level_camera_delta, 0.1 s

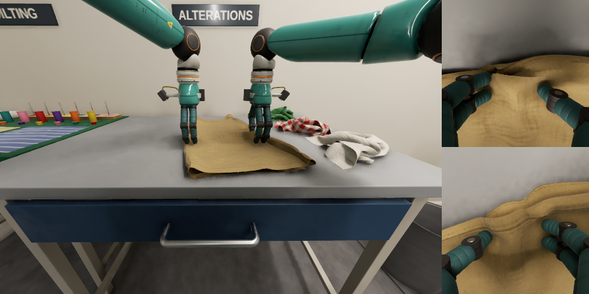R 110 143 444, -1 100 1, 11 1 -99, 58, tips 0 -36 145, 12 39 146, -12 39 146. L -88 143 433, -1 100 0, -5 0 100, 54, tips 0 35 145, 12 -36 146, -12 -37 146. Base. Head 0 23. Camera 923, 0 39 92, 100 0 0

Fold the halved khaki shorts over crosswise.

R500503500500500500486t500506500i500492500m500492500 L500501501500500500480t500490499i500510499m500511499 B500500500 E499500
